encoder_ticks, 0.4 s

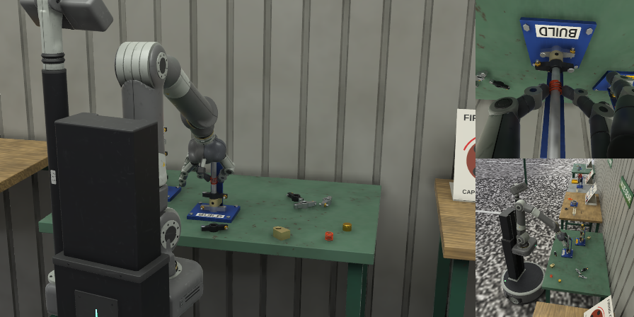R joints 10 -5 17 128 2 27 -108, 563 85 125, 55 11 -83, -21 98 0, 18, tips 0 -21 176, 30 94 176, 0 21 178, -30 94 177. Torso joints 540. Base. Camera -1255 -839 757, 87 41 -27, 42 -91 1
2157,1986,2246,3505,2074,2359,819,18,0,-21,176,30,94,176,0,21,178,-30,94,177,540,0,0,2048

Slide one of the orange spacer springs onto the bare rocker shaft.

2153,2011,2246,3531,2089,2299,832,4,0,-14,173,30,94,176,0,10,174,-30,95,176,540,0,0,2048
